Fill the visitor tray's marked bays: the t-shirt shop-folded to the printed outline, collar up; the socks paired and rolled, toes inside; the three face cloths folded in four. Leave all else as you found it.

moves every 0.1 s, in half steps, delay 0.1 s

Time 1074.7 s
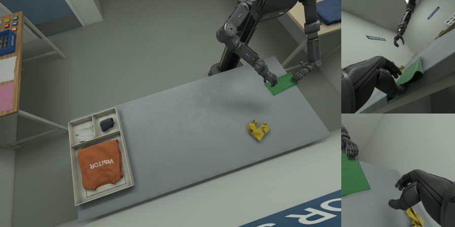C570 R664753397526595484580469449034t513516605i518562605m503563605r490563602l477565592e575683447 L740794430439567458555574538027t513482605i518442605m503443605r490442602l477442592e764742514

L507502507t500495500i500505500m500505500r500505500l500505500
L507502505t500495500i500505500m500505500r500505500l500505500
L505502506t500495500i500505500m500505500r500505500l500505500
L502500504t500494500i500505500m500505500r500505500l500505500
Lt500494500i500505500m500505500r500505500l500505500
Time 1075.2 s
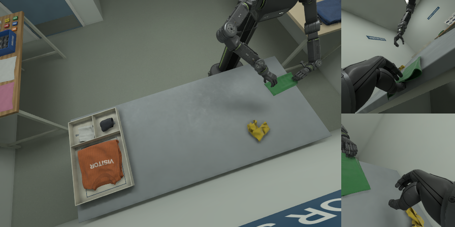C570 R664753397526595484580469449034t513516605i518562605m503563605r490563602l477565592e575683447 L741795431439567458555574538013t513475605i518450605m503450605r490450602l477450592e764742514

Lt500494500i500505500m500505500r500505500l500505500
Lt500494500i500505500m500505500r500505500l500505500
Lt500494500i500505500m500505500r500505500l500505500
Lt500494499i500506499m500506499r500505500l500505500
Lt500492499i500506498m500507499r500505500
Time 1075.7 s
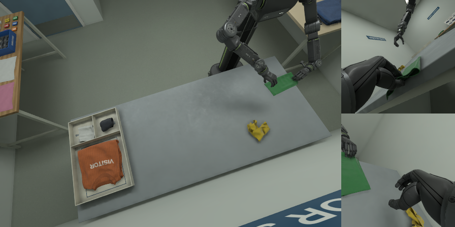C570 R664753397526595484580469449034t513516605i518562605m503563605r490563602l477565592e575683447 L741795431439567458555574538001t513469605i518455606m503455606r490457602l476456592e764742514

Li500504499m500503499
Lt501487496i499506498m501504497
Lt502480493i498510496m501507496
Lt503476490i498513495m501509496
hold
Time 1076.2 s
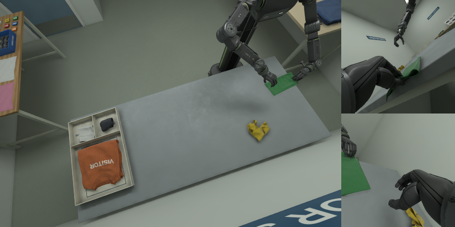C570 R664753397526595484580469449034t513516605i518562605m503563605r490563602l477565592e575683447 L741795431439567458555574538000t512467606i518456606m503456606r490461602l476460592e764742514

hold
hold
R498498504 L498486500502500496500
R497496506 L496472500505498493500
R495496509 L492454497509496487500
R495494511 L486440497513494485500
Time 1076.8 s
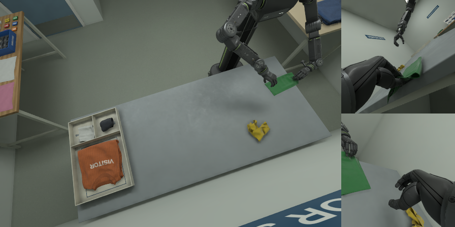C570 R663752397526595484580469449034t513516605i518562605m503563605r490563602l477565592e575683447 L741793431441570459557572540000t512467605i518457606m503458606r490461602l476460592e766741516

R493494511498498498500 L477428492514492479500
R491494511 L469424489518490476500
R491494511498496496500 L462422486520486476500
R491494511 L458420484520482478500e559426490
R491494513 L458420482516480480500e558414476
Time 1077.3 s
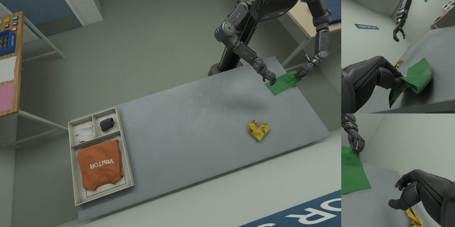C570 R662751399528595483581468451034t513516605i518562605m503563605r490563602l477565592e573683449 L736778428457584465564555553000t513467605i518457606m503458606r490461602l476460592e778733524

R491494513500498498500 L458420482515476485500
R491494513 L462424484513476487500t502478491
R491494513498498498500 L464426485513476489500e531402451
R491496513498498498500 L469428489511476491500e514436462
R491496513 L473430487511472489500e502474476
